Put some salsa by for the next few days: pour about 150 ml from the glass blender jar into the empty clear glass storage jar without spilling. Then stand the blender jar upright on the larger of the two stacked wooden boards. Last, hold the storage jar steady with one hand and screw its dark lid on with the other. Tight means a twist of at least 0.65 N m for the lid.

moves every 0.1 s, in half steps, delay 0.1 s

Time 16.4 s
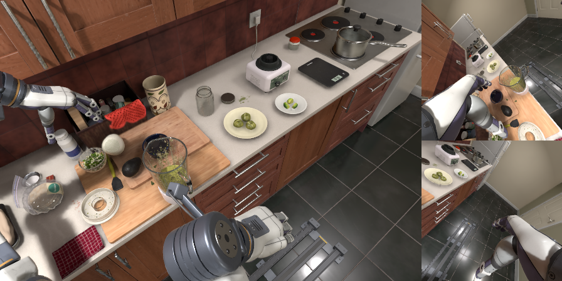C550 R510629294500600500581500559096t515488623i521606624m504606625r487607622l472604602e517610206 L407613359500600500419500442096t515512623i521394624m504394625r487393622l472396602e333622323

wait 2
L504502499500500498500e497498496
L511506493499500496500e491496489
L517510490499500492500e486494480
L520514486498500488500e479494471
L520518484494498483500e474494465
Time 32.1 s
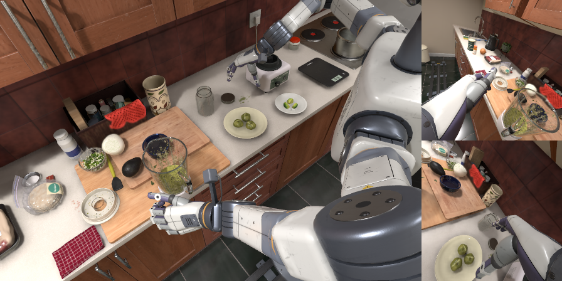C550 R522661459499600500408499539096t515488623i521606624m504606625r487607622l472604602e606604508 L463656333462556574589499546000t564404580i523420605m505416611r487422606l468431591e529569266

R540546549 L505512509518482531500e475610457
R540546549500496500500 L512514501521478527500e485616456
R540548551 L516514500523478525500
R538548551500496500500 L521516497526476521500
R538548553500496500500 L525516495528476520500
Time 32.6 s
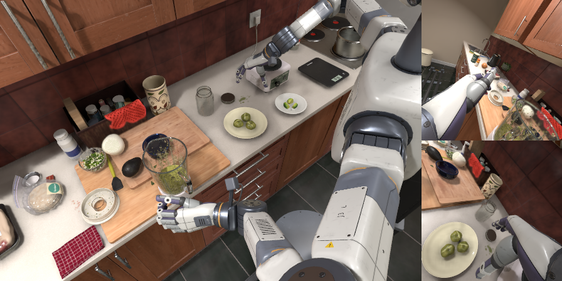C550 R532674472500600500407499536096t515488623i521606624m504606625r487607622l472604602e624610511 L464659334438531572578511562000t564404580i523420605m505416611r487422606l468431591e526599256

R538548549500496500500 L527518495528476518500
R538546549 L527518495528478518500
R533540542500498500500 L524520501526478517500
R528534538500498500500 L523524507526476517500
R519524527 L518528516528476518500
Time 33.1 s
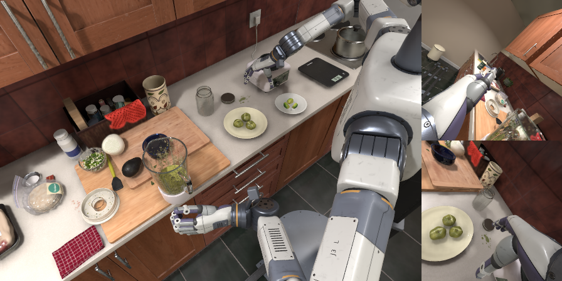C550 R541685484500600500406500533096t515488623i521606624m504606625r487607622l472604602e638614509 L470663333421504562562505578000t564404580i523420605m505416611r487422606l468431591e534634253

R512516518500498500500 L515532528528478518500
R505508509 L509536539524482515500
L504538549519486510500
L498530544513490508500
L498520532507494505500
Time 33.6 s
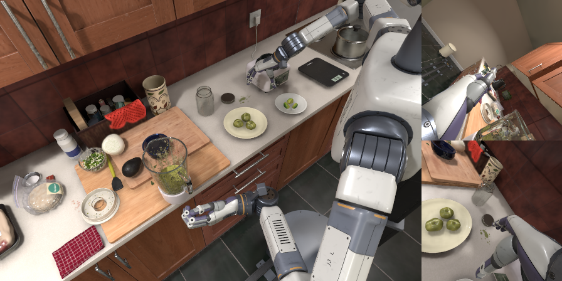C550 R543688487499600500405500532096t515488623i521606624m504606625r487607622l472604602e641614509 L473669340413483547548496587000t564404580i523420605m505416611r487422606l468431591e543663264

L498510516
hold
hold
hold
hold
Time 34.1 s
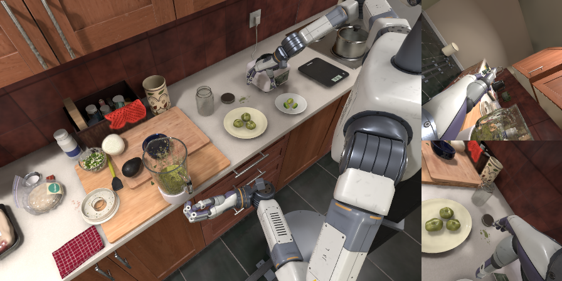C550 R543688487499600500405499532096t515488623i521606624m504606625r487607622l472604602e641614509 L472672344413480544546494589000t564404580i523420605m505416611r487422606l468431591e544670269

L493498507
L486496516
L479494526
L474494533
L471492539e479520538
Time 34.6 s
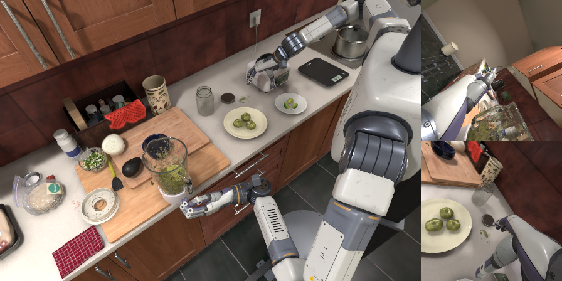C550 R543688487499600500405499532096t515488623i521606624m504606625r487607622l472604602e641614509 L468671349413480544546494589000t564404580i523420605m505416611r487422606l468431591e542673274

L473492541
L479494540
L485496538
L490494533
L495494526
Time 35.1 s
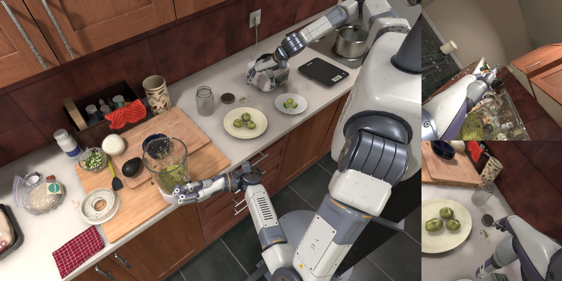C550 R543688487500600500405500532096t515488623i521606624m504606625r487607622l472604602e641614509 L463669358412480544546494589000t564404580i523420605m505416611r487422606l468431591e538678283

L498496518
L499500510
hold
hold
hold
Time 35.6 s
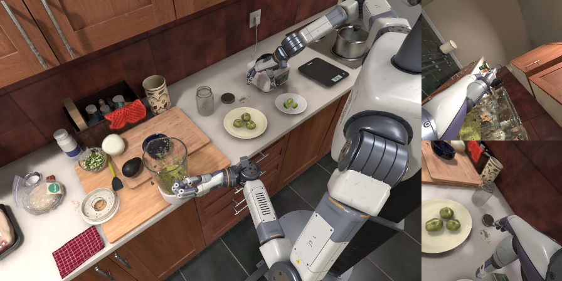C550 R543688487499600500405499532096t515488623i521606624m504606625r487607622l472604602e641614509 L463669361413480544546494589000t564404580i523420605m505416611r487422606l468431591e538679286

Li500513493m500515492r500513492
hold
Li499512492m500514492r501513492
Li499504497m500511490r501511490
Li500499501m500510489r500509490
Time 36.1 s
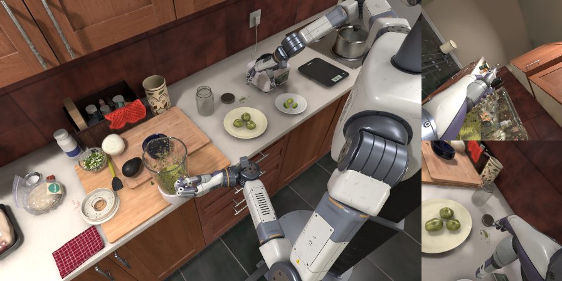C550 R543688487500600500405500532096t515488623i521606624m504606625r487607622l472604602e641614509 L463669361413480544546494588000t564404580i522433597m504435599r488439595l468431591e538679286

Lm501508489r500508489
Lm501507489r500506489
Lm500507488r500506489
Lm500507488r500506489
Lm500506488r500506488
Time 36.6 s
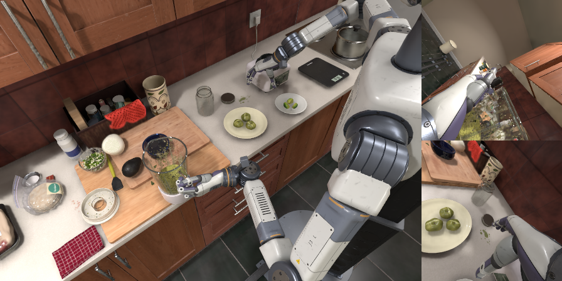C550 R543688487499600500405499532096t515488623i521606624m504606625r487607622l472604602e641614509 L463669361413480544546494588000t564404580i523431599m505448580r488450576l468431591e538679286

Li500502498m500503495r500503493l500504496
Lt499500500i500503498m500499500r500499500l501505496
Lt498499500i500504497m500500499r500500499l501505496
Lt497498499i500504497r500500499l500504498
Lt496498499i500505496r500500498l500504498
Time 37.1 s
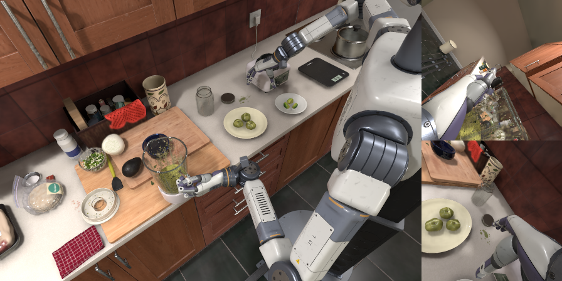C550 R543688487500600500405500532096t515488623i521606624m504606625r487607622l472604602e641614509 L463669361413480544546494589000t562403580i523434597m505451575r488453570l469437586e538679286

Li500505495m500500497r500500498l500504497
Lt497499499i500505495m500500497l501504497
L500498500t496498499m500500496r500500497
L498498500t496499499m500500496
L496498498i500504497m500500496r500500497l500502499
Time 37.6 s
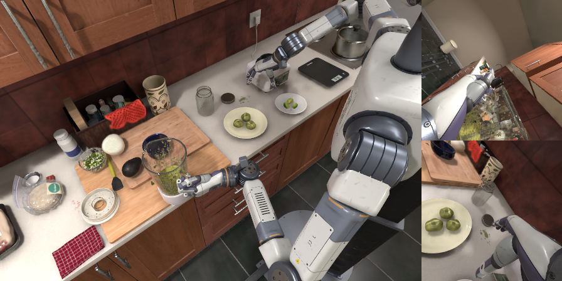C550 R543688487500600500405500532096t515488623i521606624m504606625r487607622l472604602e641614509 L462669361412480544546493589000t556401578i523436593m505453572r488454566l470443583e537679286

L494496497t498499500i500504497m500500496r500500497
L495496495m500500496l500502499
L493496495i500503497m500500496r500500497l500501499
L492496497m500500496l500501499
L492496497i499503497r500500497l500501499
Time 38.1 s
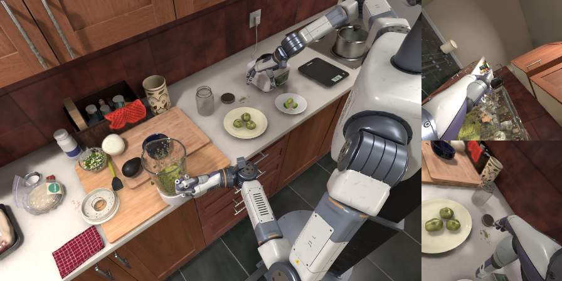C550 R543688487500600500405500532096t515488623i521606624m504606625r487607622l472604602e641614509 L460669360412481544546493589000t554400578i523437590m505455567r488455562l470445581e537679286

L492496499i499503497m500500496l500501499
L492496499i500503497r500499498l500501499
L494496499i500503497m500500496r500499498l500501499
Lr500499498l500501499
L498496502i500503497m500499496r500499498l500501499
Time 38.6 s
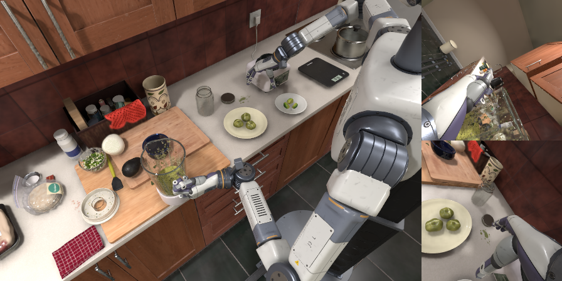C550 R543688487500600500405500532096t515488623i521606624m504606625r487607622l472604602e641614509 L459669359412481544546494589000t554400578i522439589m505457563r488456559l470446580e536678285

Lr500499498l500501499
Li500503497m500499496r500499498l501501499
Lr500499498l501501499
Li500503497m500499496r500499498l500501499
Li501503497r499499498l500501499
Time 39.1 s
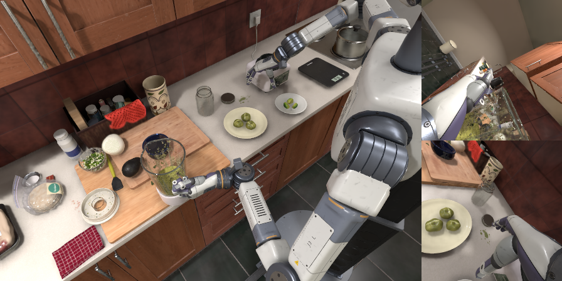C550 R543688487500600500405500532096t515488623i521606624m504606625r487607622l472604602e641614509 L458669359412481544546494589000t554400578i522440587m505458561r488457557l471448578e536678285

Lm500499496r499499498l500501499
L500498502r500499498l500501499
Li499502497r500499498l500501499
Li499502497m500499497r500499498l500501499
L502496500m500499497r500499498l500501499
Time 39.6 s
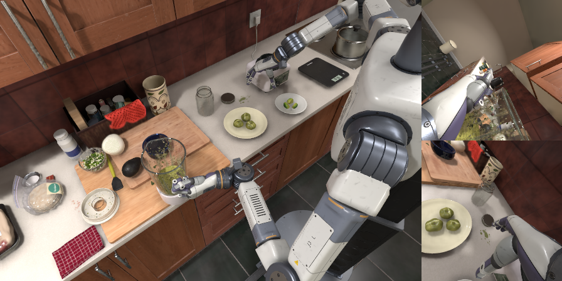C550 R543688487500600500405500532096t515488623i521606624m504606625r487607622l472604602e641614509 L458669359412481544546494589000t554400578i522441586m506459558r488458556l471449577e536678285

L502496500i501502497m500499497r500499498l500501499
Lm500499497r500499498l500501499
Lm500499497r500499498l500501498
Li499502497r500499498
Li499502497r500499498
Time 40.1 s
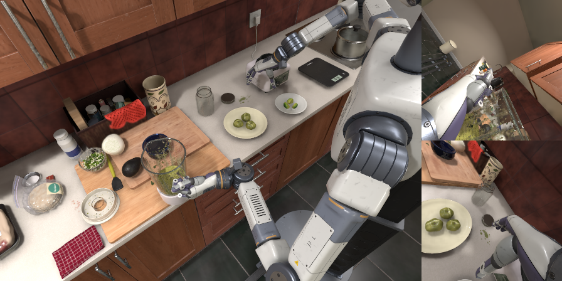C550 R543688487500600500405500532096t515488623i521606624m504606625r487607622l472604602e641614509 L458669359412481544546494589000t554400578i523442584m506459555r488458554l470450575e536678285

L502490500i500502497r500499497l500501499
L504476499i500502497
L506450501l500501498e485488494
L511422505500502500500i500502497r500499497e476484495
L517406526496508498500i500502497m500497498
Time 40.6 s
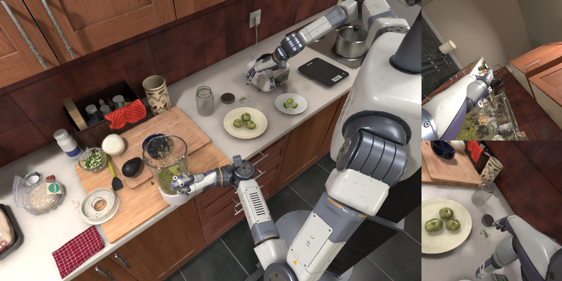C550 R543688487500600500405500532096t515488623i521606624m504606625r487607622l472604602e641614509 L458662360412481544546494589000t554400578i523443583m505462555r488460552l471451573e534676284

L525412558495518495500l500501498
L528430584495522495500r500498497
R504500502500500500500 L528458596493520495500
L526474600491518495500i500502497l500501498e475518567
L525482604489522495500r500498498e473512567
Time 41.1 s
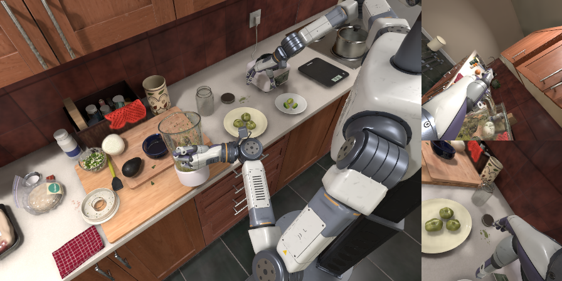C550 R543688487500600500405500532096t515488623i521606624m504606625r487607622l472604602e640614509 L464649380420490559559501581000t554400578i522443582m504462555r488460550l471452570e527679296

L527482606485524492500e473508571
L529484606481522492500i500502497r500498498l500501498e474508577
R504500499 L529482608479520491500e473504585
L530484611477520491500i500502497r500498498e473500589
L528484610473518491500i500502497l500500498e474492592
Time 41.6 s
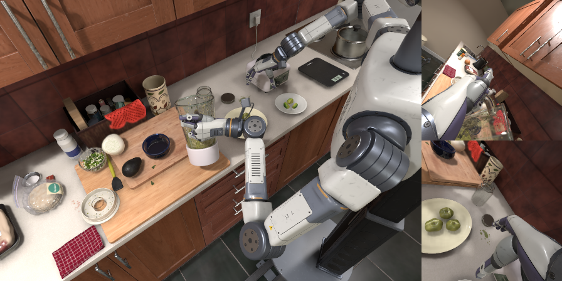C550 R543688487500600500405500532096t515488623i521606624m504606625r487607622l472604602e640614509 L471647408432507573573511568000t554400578i522443581m504462554r488460550l471453568e521680316

L525490608471516490500i500502497e474486593
L521494603467516490500r500498498
L514498595465512490500l500500499
L509504588461508489500i500502497
L506508581461506491500l500500499
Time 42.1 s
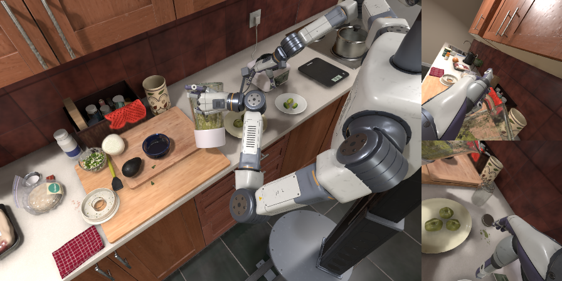C550 R543688487500600500405500532096t515488623i521606624m504606625r487607622l472604602e640614509 L475648435441532574581524554000t554400578i523443580m504462553r487460549l470453566e516676339

L503514573459504491500i500502497r500498498l500500499
L500514566461502491500i500502497e489464573
L499512558463500491500i500502497l500500499e491464569
L500510548467500492500e496468560
L501506536475500493500i500502497e500474546
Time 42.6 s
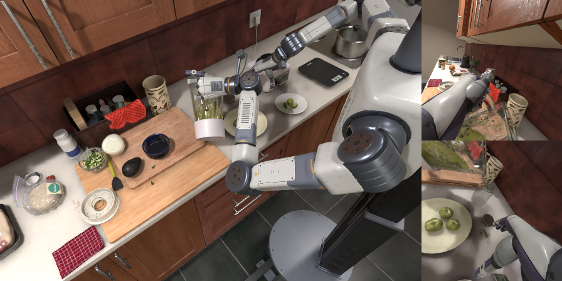C550 R543688487500600500405500532096t515488623i521606624m504606625r487607622l472604602e640615509 L474655451444555562583536544000t554400578i523443578m504462552r487460549l470453565e515668356

L501500522482500496500i500502497l500500499e500480530
L503496508486500496500e500488518
Li500501497e497492510
L504492497i500501497
hold
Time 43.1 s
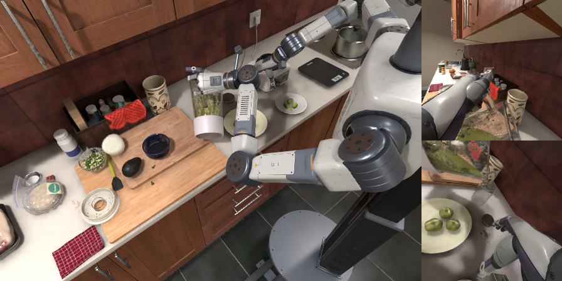C550 R543688487500600500405500532096t515488623i521606624m504606625r487607622l472604602e640614509 L474656455444560558583538541000t554400578i523443577m504462552r487460549l471453565e515666359

L504492497495500495500r500499498
Li500501497
hold
L504490497493500495500
Li500501497
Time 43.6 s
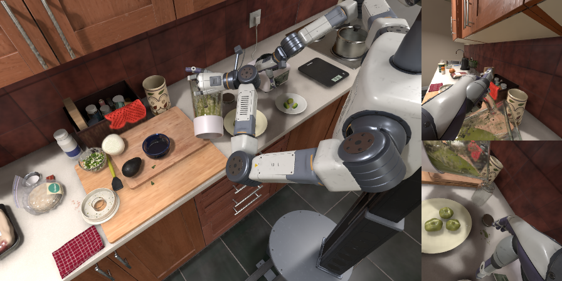C550 R543688487500600500405500532096t515488623i521606624m504606625r487607622l472604602e640614509 L474657455444560557583538541000t554400578i523443576m504462551r487460548l471453565e515666359

hold
hold
L504490497493500495500i500501497
hold
hold
